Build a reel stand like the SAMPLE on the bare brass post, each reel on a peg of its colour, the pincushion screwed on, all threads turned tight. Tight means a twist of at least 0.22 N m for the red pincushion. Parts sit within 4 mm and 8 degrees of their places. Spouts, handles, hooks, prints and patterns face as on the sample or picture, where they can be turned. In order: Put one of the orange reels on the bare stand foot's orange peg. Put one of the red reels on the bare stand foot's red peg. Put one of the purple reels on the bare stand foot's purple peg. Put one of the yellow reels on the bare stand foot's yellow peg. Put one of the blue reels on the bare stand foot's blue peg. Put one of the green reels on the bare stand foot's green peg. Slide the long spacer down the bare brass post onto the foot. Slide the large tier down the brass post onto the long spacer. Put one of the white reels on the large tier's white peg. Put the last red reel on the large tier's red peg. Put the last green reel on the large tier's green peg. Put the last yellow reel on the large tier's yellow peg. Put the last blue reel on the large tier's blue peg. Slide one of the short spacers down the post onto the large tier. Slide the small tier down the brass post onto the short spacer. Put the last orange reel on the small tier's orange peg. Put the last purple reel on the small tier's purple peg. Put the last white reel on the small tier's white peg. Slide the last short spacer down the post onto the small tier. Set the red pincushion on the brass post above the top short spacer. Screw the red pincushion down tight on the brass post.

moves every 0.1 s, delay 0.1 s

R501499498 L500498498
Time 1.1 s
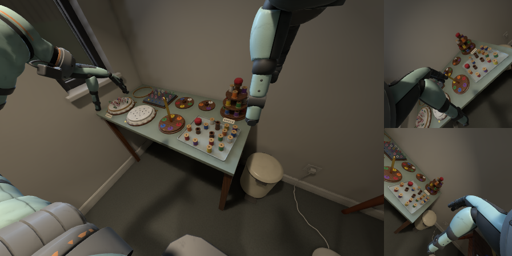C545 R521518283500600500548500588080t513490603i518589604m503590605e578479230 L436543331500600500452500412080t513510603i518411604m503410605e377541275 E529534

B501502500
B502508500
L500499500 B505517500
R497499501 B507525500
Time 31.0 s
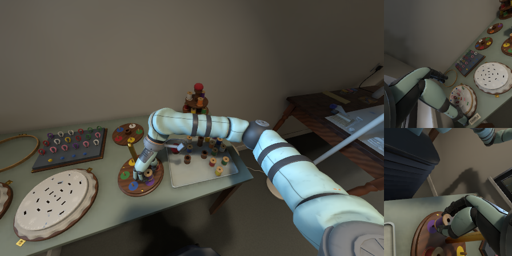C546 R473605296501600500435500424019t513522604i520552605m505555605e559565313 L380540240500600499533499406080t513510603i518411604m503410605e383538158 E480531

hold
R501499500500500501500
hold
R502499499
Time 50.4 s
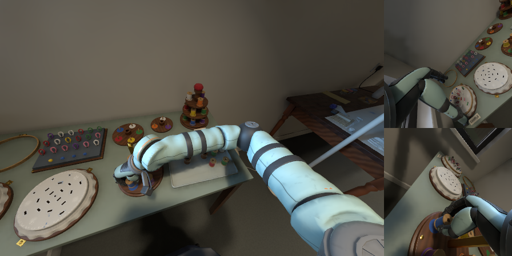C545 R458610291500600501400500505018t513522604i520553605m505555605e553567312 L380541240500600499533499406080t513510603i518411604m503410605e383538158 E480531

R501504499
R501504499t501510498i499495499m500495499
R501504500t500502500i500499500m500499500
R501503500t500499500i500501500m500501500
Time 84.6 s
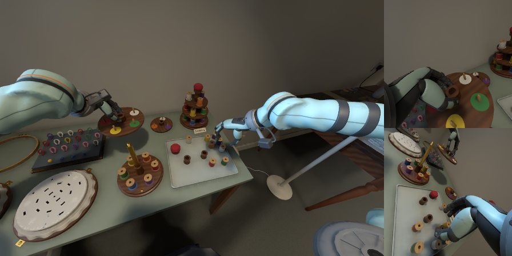C546 R539582320499600500418499558040t513513604i520566605m506566605e622524273 L447568327539591517538501408022t513478604i521443605m505444605e386542245 E480531

L524484459499514500500
L524494460499513499500
L522502463499511499500
L514504474499508500500
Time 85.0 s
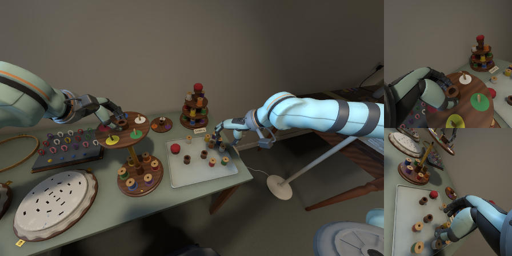C546 R539582320499600500418499558040t513513604i520566605m506566605e622524273 L456564313541591510522501402022t513478604i521443605m505444605e384540242 E480531

L507503487500506500500
L503501495
hold
hold
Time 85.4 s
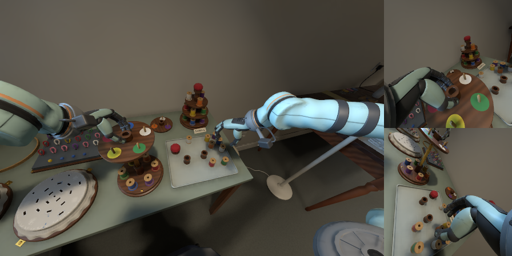C546 R539582320499600500418499558040t513513604i520566605m506566605e622524273 L460566306541591506513501401022t513478604i521443605m505444605e383541240 E480531

hold
hold
L500498498
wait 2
L500499499
L499501498500499500500
L498502497499498501500
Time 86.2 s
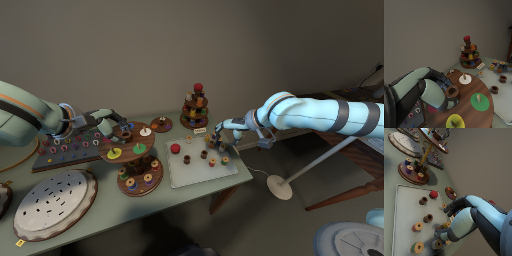C546 R539582320499600500418499558040t513513604i520566605m506566605e622524273 L460566305542591506513500401022t513478604i521443605m505444605e383541240 E480531

L498503497t504480494i498512497
L499503498
L500504499
L500504499
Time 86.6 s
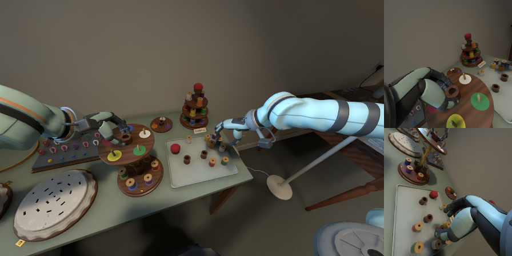C546 R539582320499600500418499558040t513513604i520566605m506566605e622524273 L460568305541591506515499401022t514479604i520442605m505444605e383542240 E480531

L500504499
L500504499
L500504499
L500504498
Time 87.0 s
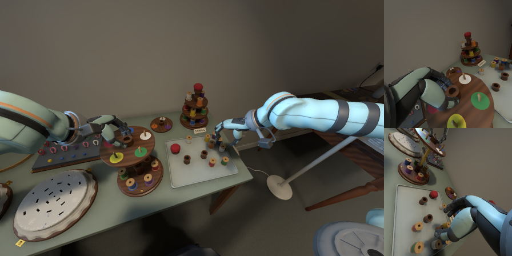C546 R539582320499600500418499558040t513513604i520566605m506566605e622524273 L460571305541591505515499401022t514479604i520442605m505444605e383543240 E480531

L499504498
L499504499t501480493i498512496m500508497
L500504499
L501503498
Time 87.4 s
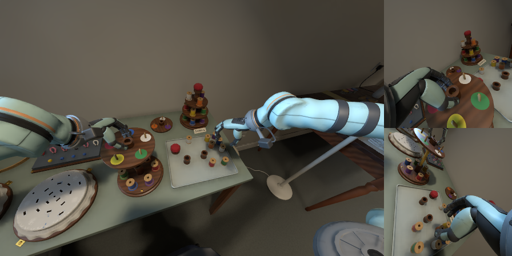C546 R539582320499600500418499558040t513513604i520566605m506566605e622524274 L460573305541591506515500401022t513478604i520443605m505444605e383545240 E480531

L500500498
hold
hold
L500505499
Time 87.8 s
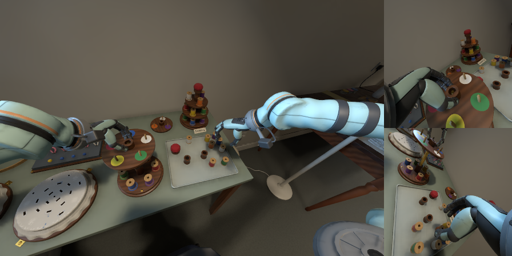C546 R539582320499600500418499558040t513513604i520566605m506566605e622524273 L460574305541591506515500401022t513478604i520442605m505444605e383545239 E480531

L500514499500499500500
L500524498
L500531498
L500535499
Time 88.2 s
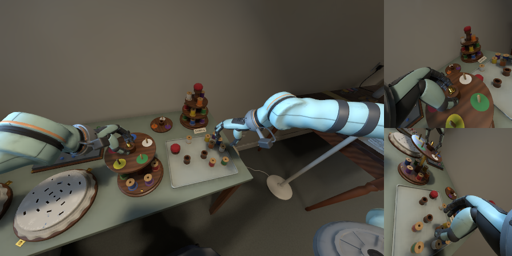C546 R539582320499600500418499558040t513513604i520566605m506566605e622524273 L460580305541591506515499401022t512478604i520442605m505444605e383550239 E480531

L500535499
L500532498
L500526498t503485496i498509498m500507498
L500515499t501495499i499503499m500502499
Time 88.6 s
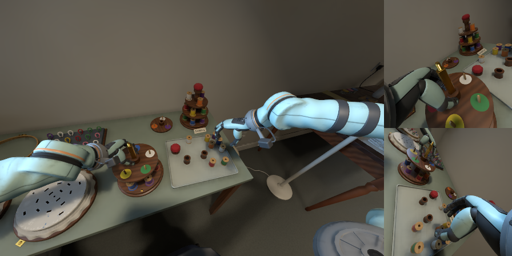C546 R539582320499600500418499558040t513513604i520566605m506566605e622524273 L460598305541591506515499401022t512478604i520442605m505444605e384562237 E480531

L500506499t500501500i500499500m500499500
L500501498t500501500
Lt500501500i500499500m500498500
L500499499t500502500i500498500m500498500
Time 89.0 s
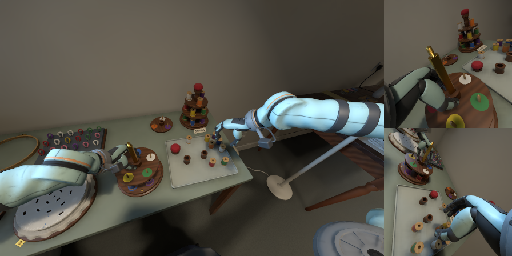C546 R539582320499600500418499558040t513513604i520566605m506566605e622524273 L460601305540591506515500401026t513480604i520440605m505442605e384564237 E480531

Lt500506500i500495500m500494500
Lt500506500i500494500m500494500
Li500497500
hold
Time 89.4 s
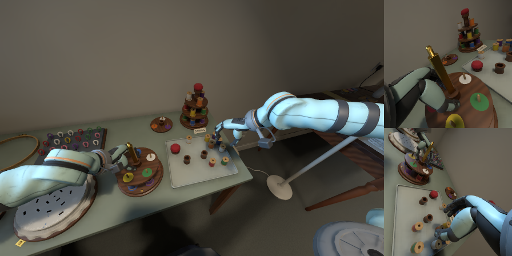C546 R539582320499600500418499558040t513513604i520566605m506566605e622524274 L460601305541591506515499401037t512485604i520435605m505436605e384564237 E480531

R499499500 L499497499
R496500503 L498494499501501501500
R490502509 L493488499501502502500
R480507518 L484479498500504503500
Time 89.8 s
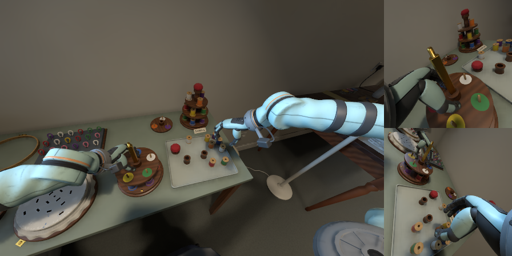C546 R537583322499600500418499558040t513513604i520566605m506566605e621527277 L459600305540592506514500401039t512486604i520435605m505435605e383562236 E480531

R472514525500499499500e479534542 L476472496500505505500
R468521530 L471467491500507507500
R467526530501498500500 L468465486500508508500
R469531528 L467465483501508508500
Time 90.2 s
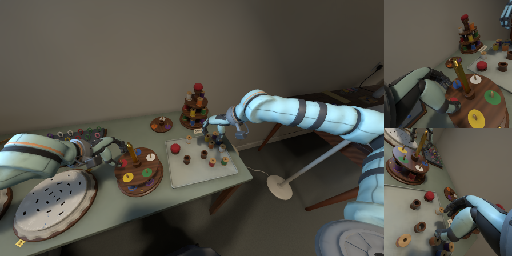C546 R525590333500600499418501557040t513513604i520566605m506566605e611542294 L448587302532595503506501400039t512487604i520435605m505435605e377548227 E480531

R471533526501499500500 L467467481501508508500
R471532526501499500500 L466468480500508508500
R474527524 L465470480500508508500
R482519517 L465471480500508508500
